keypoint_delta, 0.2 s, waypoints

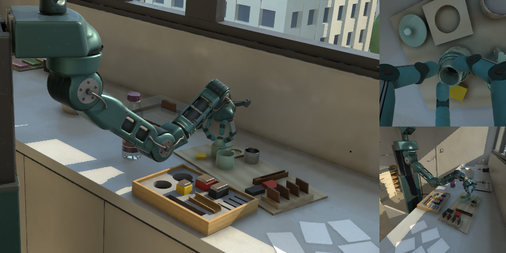R 153 708 1840, 8 94 33, -24 34 -91, 27, tips 0 -15 148, 21 12 152, -22 13 152. Base. Camera 1663, 2 35 94, 100 -7 0

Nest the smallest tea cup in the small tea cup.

R500510500497504487503495513t500500500i488493495m512493495 B500500500
